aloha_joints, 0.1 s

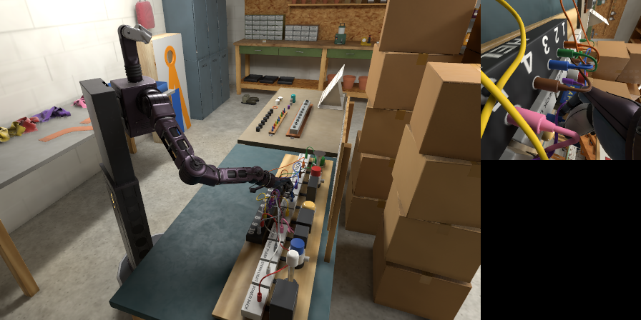R joints -6 55 -2 78 15 -22 -15, 458 -563 65, 27 -72 -64, 94 34 1, 1, tips 13 31 105, 13 50 106, 5 38 53, -8 36 47, -19 35 43. Torso joints 741. Base. Camera -296 -1275 838, 49 71 -50, 82 -58 -2
[-0.105, 0.959, -0.042, 1.363, 0.258, -0.383, -0.258, 0.01, 0.013, 0.031, 0.105, 0.013, 0.050, 0.106, 0.005, 0.038, 0.053, -0.008, 0.036, 0.047, -0.019, 0.035, 0.043, 0.741, 0.000, 0.000, 0.000]

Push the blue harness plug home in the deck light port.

[-0.104, 0.951, -0.050, 1.337, 0.257, -0.362, -0.262, 0.00, 0.016, 0.056, 0.093, 0.018, 0.025, 0.094, 0.005, 0.038, 0.053, -0.008, 0.035, 0.048, -0.018, 0.035, 0.042, 0.741, 0.000, 0.000, 0.000]
